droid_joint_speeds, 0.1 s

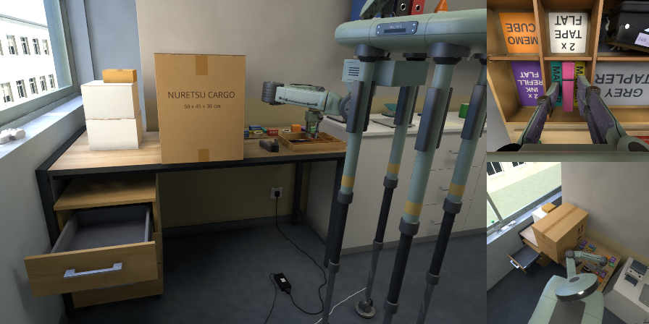R joints -33 94 92 116 -93 -86 -65, 625 -186 776, 0 0 -100, 30 95 0, 31. Torso joints 600. Base. Camera -552 1018 1194, 79 -51 -33, -53 -85 2

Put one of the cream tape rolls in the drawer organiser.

[-0.02, 0.14, -0.26, 0.00, -0.23, -0.17, 0.01, 0.74, 0.001, 0.000, 0.000, 0.00]
